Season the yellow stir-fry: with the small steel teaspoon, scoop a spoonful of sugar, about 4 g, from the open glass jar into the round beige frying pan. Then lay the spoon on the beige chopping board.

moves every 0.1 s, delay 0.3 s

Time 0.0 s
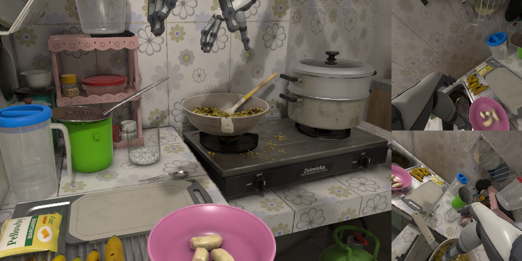C520 R524527491500600501404500471096t515488623i521606624m504606625r487607622l472604602e576421514 L503507385500600500596500529096t515512623i521394624m504394625r487393622l472396602e574478346

hold
Rm500498500
Ri498500500m500481499r500489501l500498501
Ri496500500m500456485r500458494l502476507
Ri495500500m502444462r502436467l506446496
Rm502458456r503448447l507438468
Ri498500500m502481468r502475456l504461454
Rl502488462
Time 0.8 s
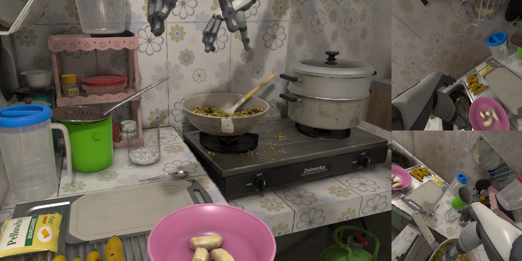C520 R524527491500600501404500471087t515488623i518605624m504574618r487579621l473590608e576421514 L503507385500600500596500529096t515512623i521394624m504394625r487393622l472396602e574478346

Rm500498493
Rm500500495r500501495l501500494
Rr500500498l500500498
Rr500500498 Li501500500r500511501l500502501
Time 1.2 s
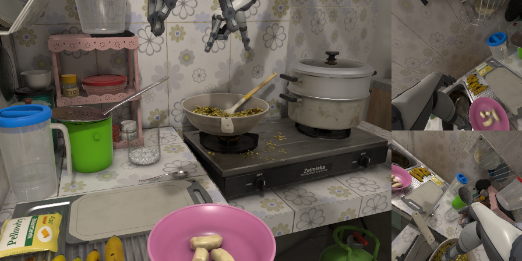C520 R524527491500600501404500471072t515488623i516605624m506544579r490539571l478539563e576421514 L503507385500600500596500529096t515512623i521394624m504394625r487393622l472396602e574478346

Rr500500498 Li502500500m501500500r500542494l502524507
Rr500500498 Lm502500500r502564467l506554496
Rr500501499 Li502500500r503552448l507562468
Rr500501499 Lr502525456l504539454
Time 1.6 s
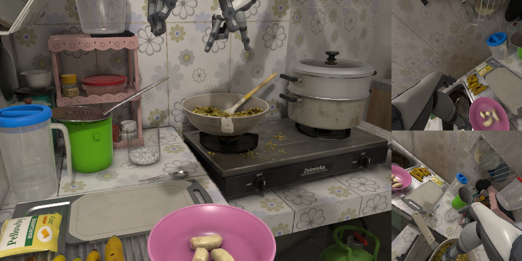C520 R524527491500600501404500471072t515488623i516605624m506544574r490539568l479539560e576421514 L503507385500600500596500529096t515512623i522395624m504394625r487400622l472397603e574478346

Ll502512462
hold
Lr500499495l501500494
Lr500500498l500500498
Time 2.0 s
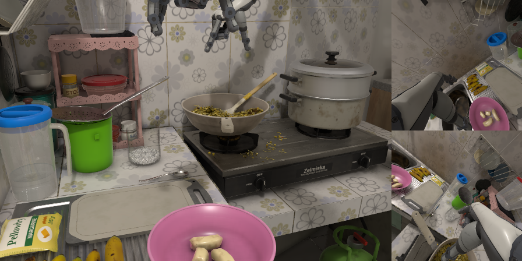C520 R524527491500600501404500471072t515488623i516605624m506544574r490540566l478539560e576421514 L503507385500600500596500529096t515512623i524395624m506394625r490460573l478462570e574478346

R498499501500501501500 Lr500500498l500500499
R495498502499503503500 Lr500500498
R492497504498505504500
R489496506497507505500e508507507
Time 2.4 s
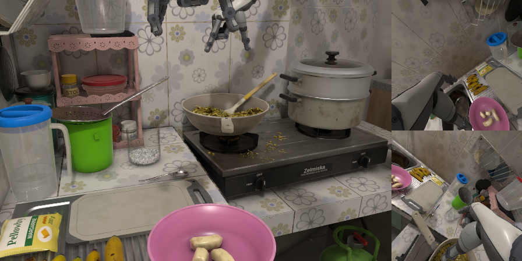C520 R524527491499600501404500471072t515488623i516605624m506544574r490540566l478539560e576421514 L503507385500600500596500529096t515512623i524395624m506394625r490460568l479461560e574478346

R486495507497509507500e510510509
R484495509497511509500e511512510
R483495510496513509500e510514510
R483495511496514509500e510516510
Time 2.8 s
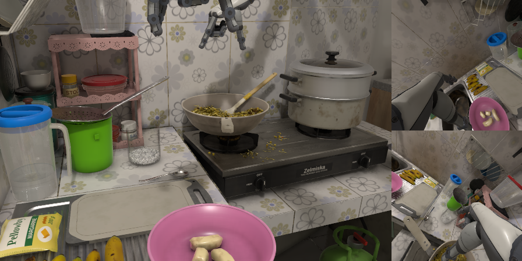C520 R520526493493600497402493479072t515488623i516605624m506544574r490540566l478539560e578423516 L503507385500600500596500529096t515512623i524395624m506394625r490460566l479461560e574478346

R483497511496515508500e510519510
R483499510495516508500e507522509
R483500509495516507500e506525508
R484502507495516505500e504526507
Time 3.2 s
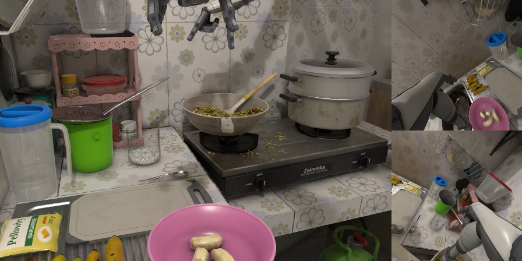C520 R512524497479598495402479499072t515488623i516605624m506544574r490540566l478539560e582428520 L503507385500600500596500529096t515512623i524395624m506394625r490460566l479461560e574478346

R485505503495516503500e500527505
R486508499496515501500e495526502
R487509495496513500500e491526500
R488509491496512498500e489524498
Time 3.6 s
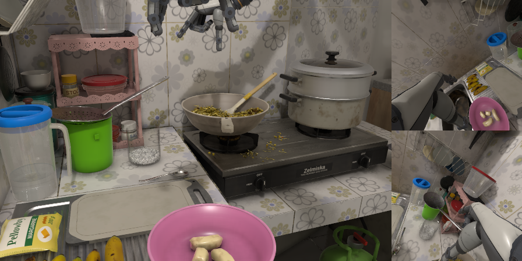C520 R505524500469595493407471525072t515488623i516605624m506544574r490540566l478539560e585439524 L503506385500600500596500529096t515512623i524395624m506394625r490460566l479461560e574478346

R489508486497510496500
R490509481497508494500
R490506478498506494500e482519492
R491504477499504493500e478512490
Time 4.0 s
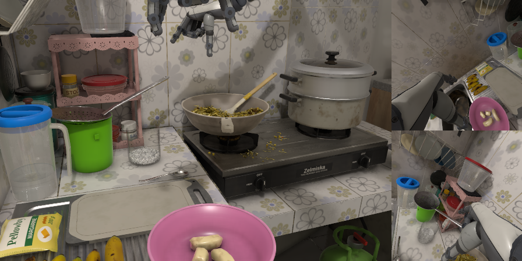C520 R499528497469595493414475544072t515488623i516605624m506544574r490540566l478539560e582450524 L503507385500600500596500529096t515512623i524395624m506394625r490460566l479461560e574478346

R492501476500503492500e478507489
R493498474500501491500e478506488
R495496476501500492500e479501488
R496495479502499493500e481500488
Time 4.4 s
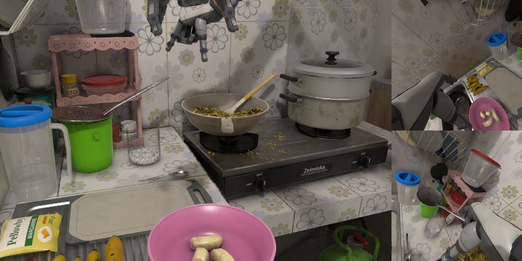C520 R496531486480598493416487552072t515488623i516605624m506544574r490540566l478539560e572458519 L503507385500600500596500529096t515512623i524395624m506394625r490460566l479461560e574478346

R496492481503498493500e483498489
R498493483503498494500e485496490
R498492486502499495500e487495491
R499493489502499496500e490497492
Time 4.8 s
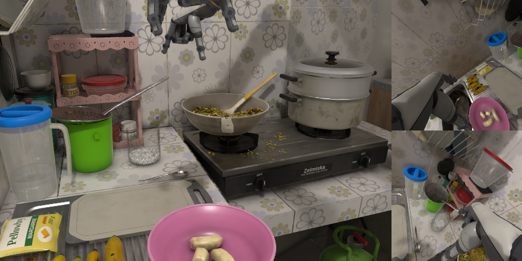C520 R494529478490599495414494551072t515488623i516605624m506544574r490540566l478539560e565459515 L503506385500600500596500529096t515512623i524395624m506394625r490460566l479461560e574478346

R500494492502498496500e492496494
R500496494
R500497497501499499500
R500499498
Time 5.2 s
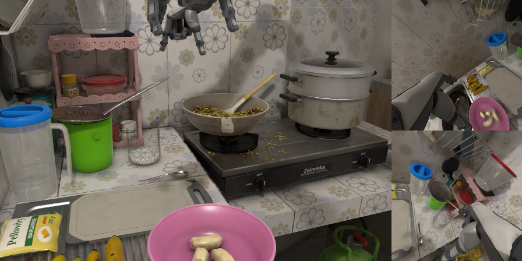C520 R494526472498600499413499549072t515488623i516605624m506544574r490540566l478539560e559457511 L503506385500600500596500529096t515512623i524395624m506394625r490460566l479461560e574478346

hold
hold
R498501499501505500500t500503501i500497501 L503499500499500508500t500497501i500504501m500503500
R496503498501510499500t500512501i499489501 L507497501499499516500t500488501i500515501m500512500
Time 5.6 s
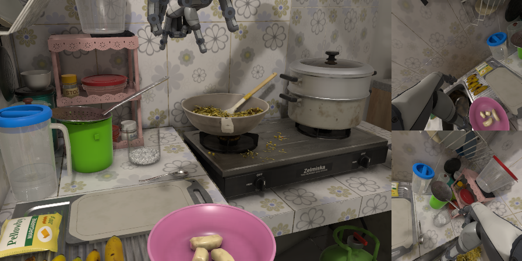C520 R494525471500600500412500548072t515488623i516605624m506544574r490540566l478539560e558456510 L503507385500600500596500529096t515512623i524395624m506394625r490460566l479461560e574478346

R495503496502512499500 L510497501499499519500
R495503496502512500500t500512500i500487497 L509498502498500518500t500487500i500511500m500512500
R494503496502512500500t500509496i500487489 L508498502498500518500t500489500i500511500m500512500
R494504497501512499500t500511490i501485483 L508498502498499519500t500487500i500512500m500512500
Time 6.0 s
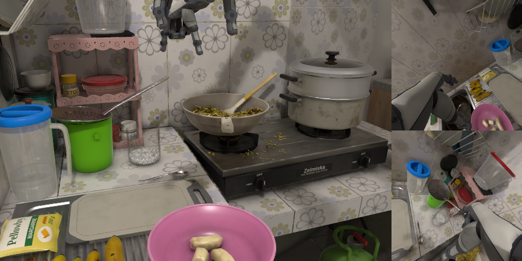C520 R493526470501600501417500556061t515495625i515598625m506544574r490540566l478539560e556457508 L504506385484599498594515530087t515505625i524405626m506401625r490460566l479461560e576481343

R495504496501512499500t501512483i501489486 L508498502498499519500t500486500i500511500m500512500
R495503496502512500500t500509486i501490493 L508498502499500519500t500488500i500512500m500512500e515509493
R495503496502512500500t501511491i502490498 L508498502499500518500t500490500i500512500m500512500
R495503496502512500500t501511497i502489500 L508498501498500518500t500491500i500512500m500512500
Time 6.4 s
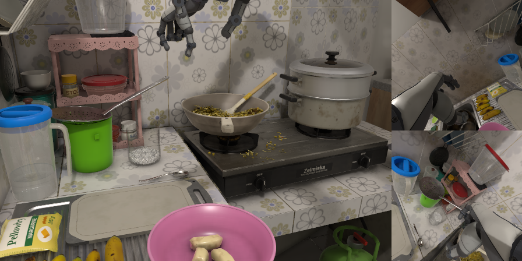C520 R491528469502600503429499570037t516509618i516579612m506544574r490540566l478539560e550459501 L507504386457590495586542530058t515490624i524419626m506416625r490460566l479461560e583487339

R494504497502512499500t501510499i501495500 L508499502498499519500t500491500i500506500m500511500
R494503497502511499500i499500500 L507498502499499519500t500492500i500504500m500505500
R495504497501512500500t500502498i501495497m500500499r500500499l501500499 L507499502498499519500t500497500m500504500
R495503496501512500500t500497500i500498500m501500500r500499500l501500500 L507499501498500519500t500501500m500501500e508507500
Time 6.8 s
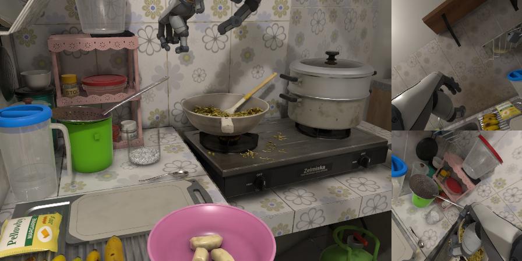C520 R489529467503600506443497582018t517523607i518567608m506544574r490540566l478539560e545461494 L509503386434575493571565528031t515478624i524433626m506430625r490460566l479461560e590492336

R494503496502512500500t500501500i500498500r500500501 L507499501498500519500t500495499i499504499m500504499r500500499l500500499
R494503496502512499500t500503501m500500501r500500501 L506499501498499519500t500498500i500500499m501500500r500499500l501500500
R495504497502511499500 L506499502498499519500
R495503497502511500500t501506497i502493497m499500499r500500498l500500499 L506498502499500519500i500498500m500499500
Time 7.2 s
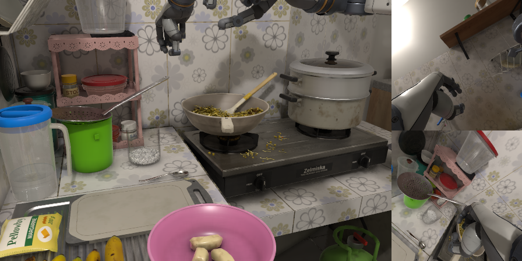C520 R486530466505600507458495591014t517525606i518564607m506544574r490540566l479539559e542463486 L512501387416553491549583527023t515473624i524436626m506435625r490460566l479461560e595496336

R497502498501507500500t501501500i500499500m499500500r500500499l499500500 L506498502499500519500
Rm500500501l499500500 L506499502498499518500e497504509
Ri499504502m500500501r500500501l500500501 L506499502498499519500
Rl501500500 L505499502498500518500
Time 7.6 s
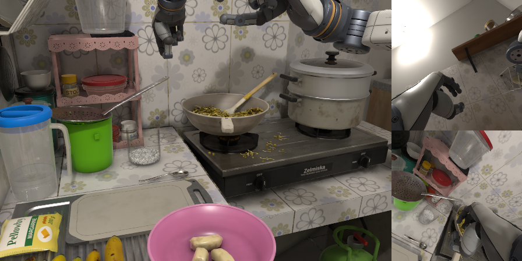C520 R484532464507599509474493596007t517530605i519562606m506543574r490540566l479539559e539465477 L514500388404527489524594525020t515471624i524436625m506436625r490459566l479461560e597500339

Ri500501500 L504500501499500511500
hold
hold
hold
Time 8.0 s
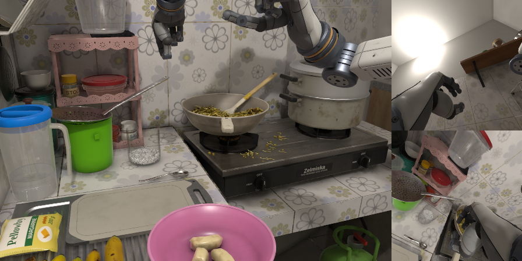C520 R484532465507599509475493596010t518529607i518565608m506543575r490540566l479539560e539466476 L517499389401501488498598522020t515471624i523435625m506436625r490459566l479461560e596502343

R500501500 L499501500
R500504500e499501500 L499504500e499503500
R500509500e499507500 L500509500e500509499
R500514500e500513500 L500514500e500514499
R500518500e500518500 L500518500e500518499
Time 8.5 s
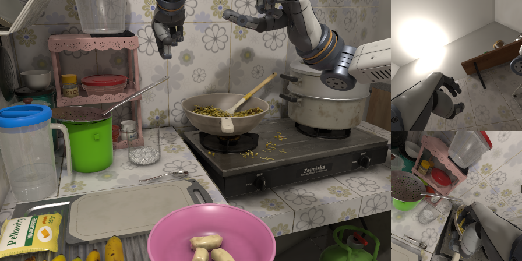C520 R484532465507599509474493596010t518529607i518565608m506543575r490540566l479539560e539466476 L517499388401500488497597522020t515471624i523435625m506436625r490459566l479461560e596502344

R500522500e500522500 L500522500e500521500
R500526500e500524499 L500526500e501523501
R500526500e500523498 L500526500e501523502
R500523500e500522499 L500523500e500521501
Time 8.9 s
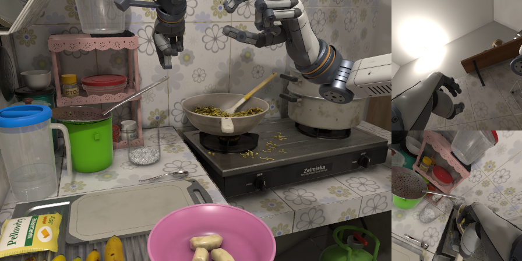C520 R484540465507599509474493596010t518529607i518565608m506543575r490540566l479539560e539473475 L517507388401500488497597522020t515471624i523435625m506436625r490459566l479461560e595510344

R500521499e500521500 L500521500e500520500
R500520500e500521500 L500520500e500521500
R500521500e500521500 L500521500e501521500
R500520500e500520501 L500520500e500520499
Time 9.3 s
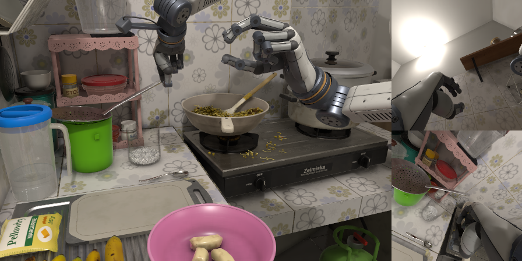C520 R484550465507599509474493596010t518529607i518565608m506543575r490540566l479539560e539481475 L517516388401500488497597522020t515471624i523435625m506436625r490459566l479461560e596517345

R500521500e500521500 L500521500e500521499
R500521500e500521500 L500521500e500521500
R500521500e500521500 L500521500e500521500
R500519500e500520501 L500519500e500520499
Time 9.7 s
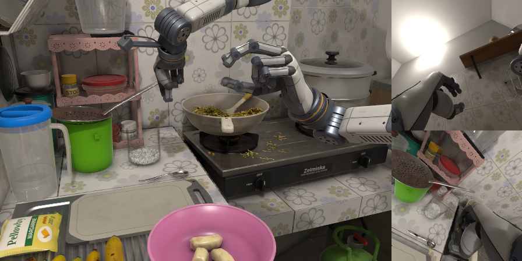C520 R484559464507599509474493596010t518529607i518565608m506543575r490540566l479539560e539490475 L517525388401500488497597522020t515471624i523435625m506436625r490459566l479461560e596526345

R500520500e500520501 L500520500e500521499
R500521500e500521500 L500521500e500522499
R500523500e500523500 L500523500e500522500
R500522500e500522500 L500522500e500521500
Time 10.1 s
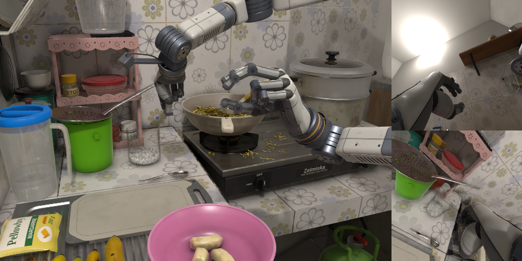C520 R484568465507599509474493596010t518529607i518565608m506543575r490540566l479539560e539499475 L517534388401500488497597522020t515471624i523435625m506436625r490459566l479461560e596535345

R500521500e500521500 L500521500e500521500
R500520500e500521500 L500521500e501521500
R500520500e500521500 L500521500e501520500
R500520500e500520500 L500520500e500520500
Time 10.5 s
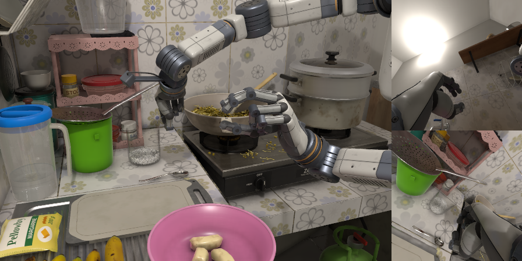C520 R484577465507599509474493596010t518529607i518565608m506543575r490540566l479539560e539509475 L517544388401500488497597522020t515471624i523435625m506436625r490459566l479461560e595545345

R500520500e500520500 L500520500e500520499
R500520500e500520500 L500520500e500520499
R500519500e500519501 L500518500e500520499
R500514500e500517502 L500513500e499518497
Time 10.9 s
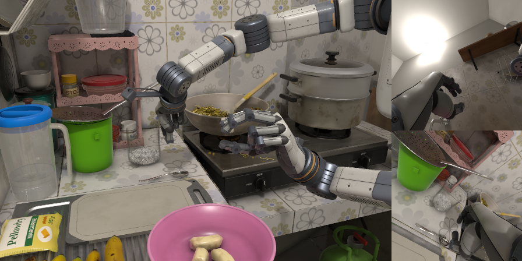C520 R484586465507599509474493596010t518529607i518565608m506543575r490540566l479539560e539517475 L517553388401500488497597522020t515471624i523435625m506436625r490459566l479461560e596554345

R500509500e500512502 L500509500e499513497
hold
hold
hold
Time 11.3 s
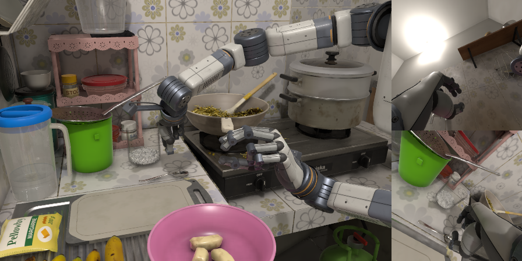C520 R484593465507599509474493596010t518529607i518565608m506543575r490540566l479539560e539526475 L517560388401500488497597522020t515471624i523435625m506436625r490459566l479461560e595563344

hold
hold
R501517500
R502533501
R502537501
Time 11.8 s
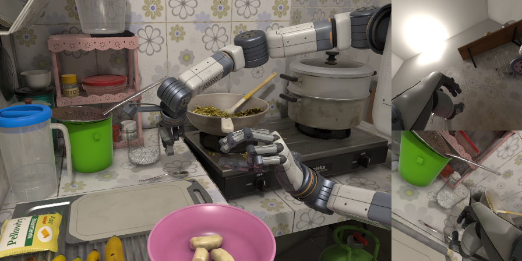C520 R484594465507599509474493596010t518529607i518565608m506543575r490540566l479539560e539527476 L517560388401500488497597522020t515471624i523435625m506436625r490459566l479461560e595564344

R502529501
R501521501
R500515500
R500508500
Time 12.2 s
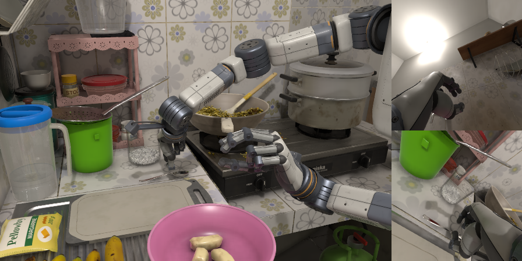C520 R485606465507599509474493596010t518529607i518565608m506543575r490540566l479539560e539532473 L517561388401500488497597522020t515471624i523435625m506436625r490459566l479461560e595564344

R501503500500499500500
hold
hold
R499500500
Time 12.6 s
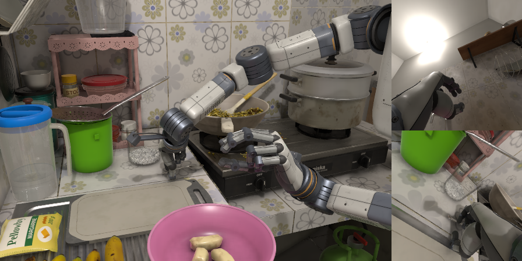C520 R485611465507599509474493596010t518529607i518565608m506543575r490540566l479539560e540536470 L517561388401500488497597522020t515471624i523435625m506436625r490459566l479461560e595564344

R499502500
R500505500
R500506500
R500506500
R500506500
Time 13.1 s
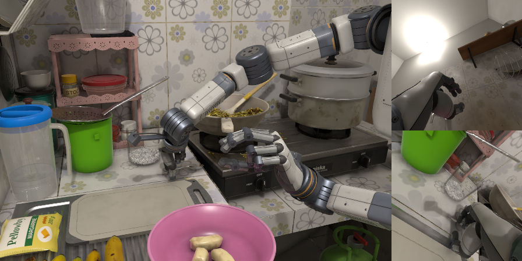C520 R485611465507599509474493596010t518529607i518565608m506543575r490540566l479539560e540536470 L517561388401500488497597522020t515471624i523435625m506436625r490459566l479461560e595564344

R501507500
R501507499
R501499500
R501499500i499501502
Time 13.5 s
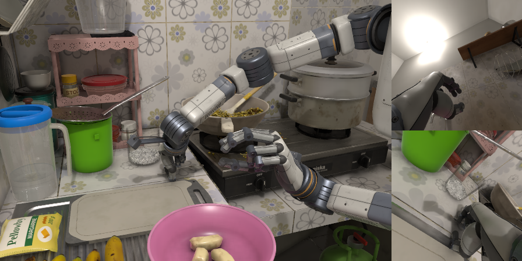C520 R485614465507599509474493596009t518530606i518565607m506543575r490540566l479539560e541538469 L517561388401500488497597522020t515471624i523435625m506436625r490459566l479461560e595564344

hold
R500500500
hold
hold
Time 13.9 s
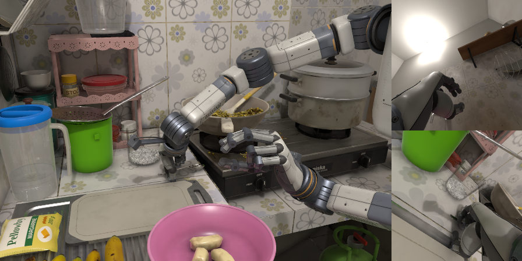C520 R485614465507599509474493596010t518530606i518565608m506543575r490540566l479539560e541538469 L517561388401500488497597522020t515471624i523435625m506436625r490459566l479461560e595564344

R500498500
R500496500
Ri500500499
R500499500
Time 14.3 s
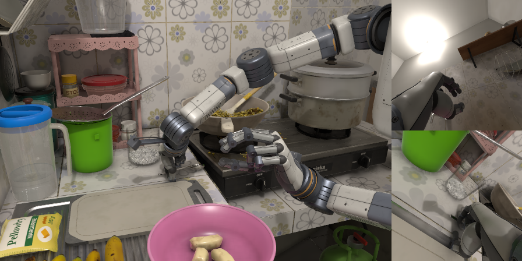C520 R485614465507599509474493596010t518529606i517565608m506543575r490540566l479539560e541538469 L517561388401500488497597522020t515471624i523435625m506436625r490459566l479461560e595564344

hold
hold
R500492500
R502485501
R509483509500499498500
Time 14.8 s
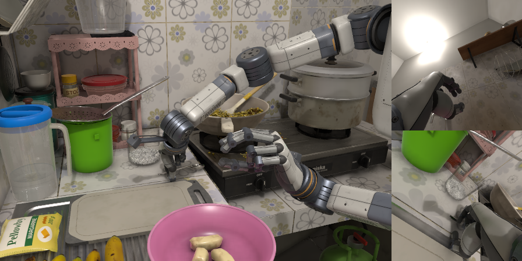C520 R485613465507599509474493596010t518529607i518565607m506543575r490540566l479539560e541537469 L517561388401500488497597522020t515471624i523435625m506436625r490459566l479461560e595564344

R517486517500497496500
R521493520500496496500
R521499519500497496500
R517505516501498496500
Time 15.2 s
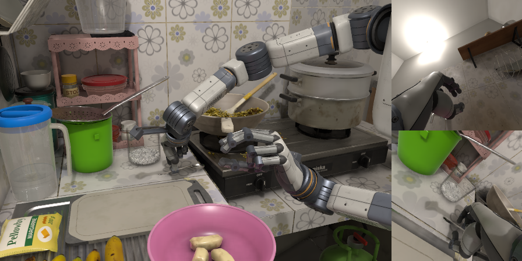C520 R488607468509599509472493596010t518529607i518565607m506543575r490540566l479539560e541534475 L517561388401500488497597522020t515471624i523435625m506436625r490459566l479461560e595564344

R512510511501498496500
R506513506
R502512502
R500510500
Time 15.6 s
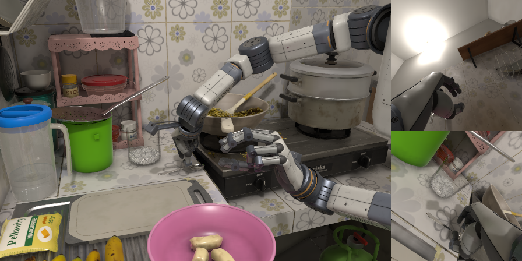C520 R497608476515598511467494594010t518529607i518565607m506543575r490540566l479539560e544533487 L517561388401500488497597522020t515471624i523435625m506436625r490459566l479461560e595564344

R500507500
hold
hold
hold
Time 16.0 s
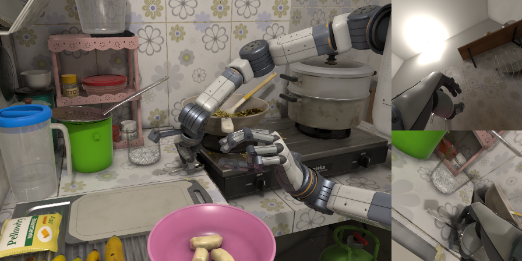C520 R497612476515598511467495594010t518529607i518565607m506543575r490540566l479539560e545535486 L517561388401500488497597522020t515471624i523435625m506436625r490459566l479461560e595564344

R500500497500503500500
R501501495500505500500
R501501496
Re498497498
hold
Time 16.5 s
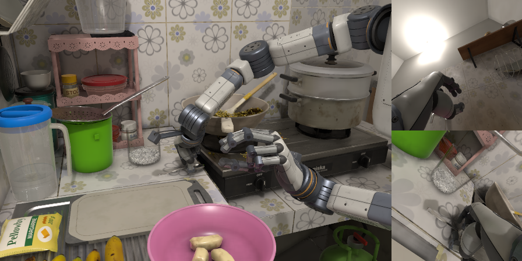C520 R497612476515598511468495595010t518529607i518565607m506543575r490540566l479539560e545535486 L517561388401500488497597522020t515471624i523435625m506436625r490459566l479461560e595564344

hold
Rt500505500i501495501
hold
hold
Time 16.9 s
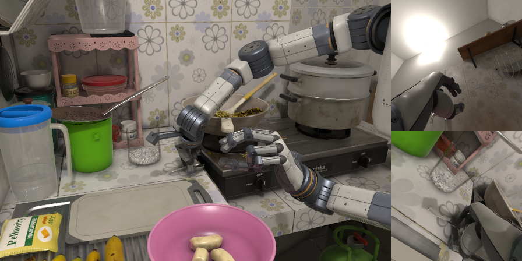C520 R497613475516598510471495596010t518529607i518565607m506543575r490540566l479539560e544535484 L517561388401500488497597522020t515471624i523435625m506436625r490459566l479461560e595564344

Ri500494500
Ri500494500
Rt500501500i501494500
Rt500503500i501494499
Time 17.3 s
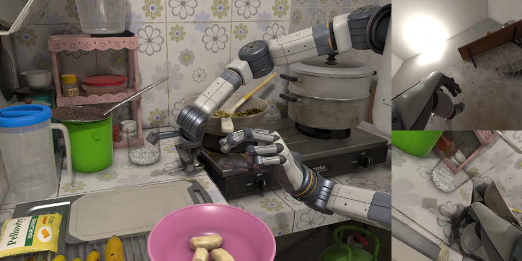C520 R497613475516598510471495596003t518534607i518560608m506543575r490540566l479539560e544535484 L517561388401500488497597522020t515471624i523435625m506436625r490459566l479461560e595564344

hold
Rt500504500
Rt500500499i500498499m500500499r500500499
Rt500502498i500497498m500500497r500500497l500500498
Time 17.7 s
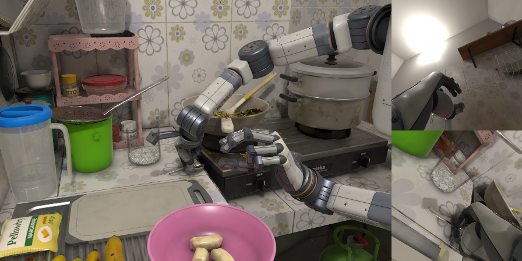C520 R497613475516598510471495596000t518535607i519554609m506543575r490540566l479539560e544535484 L517561388401500488497597522020t515471624i523435625m506436625r490459566l479461560e595564344

hold
Rt500503498i501496498m500500497r500500497l501500497
Rm500500497r500500497
Rm500500497l501501498
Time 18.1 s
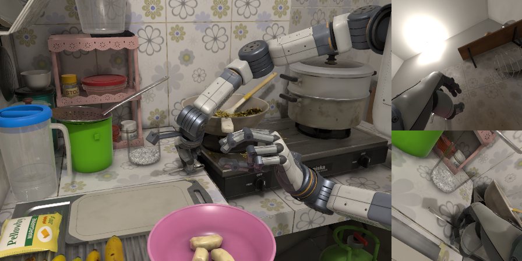C520 R497612475516598510471495596000t518536607i519552608m506543573r490540565l479539559e544535484 L517561388401500488497597522020t515471624i523435625m506436625r490459566l479461560e595564344

R500499500m500500497r500501497l500501498
R500497500m500500497
R500494500
R499490499m500501499r500501499l500501499
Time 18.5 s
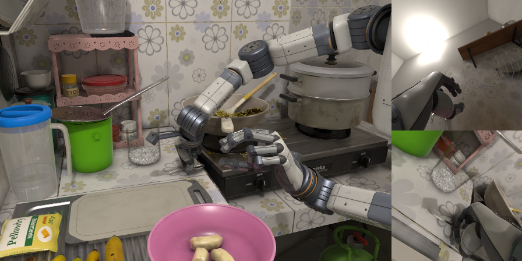C520 R497612475516598510471495596000t518536606i520551608m506543569r490540562l479539556e544535484 L517561388401500488497597522020t515471624i523435625m506436625r490459566l479461560e595564344

R498485498
R495480494
R492476491
R490474487
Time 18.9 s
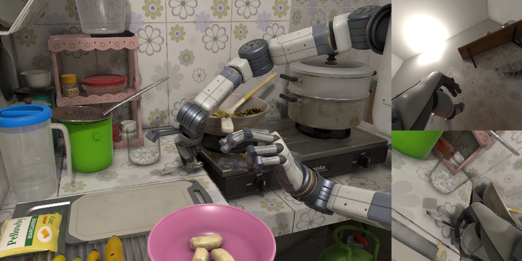C520 R497609475516598510471495596000t517536606i520551607m506544567r490541560l479541554e544533485 L517561388401500488497597522020t515471624i523435625m506436625r490459566l479461560e595564344

R490475487
R494485491
hold
hold
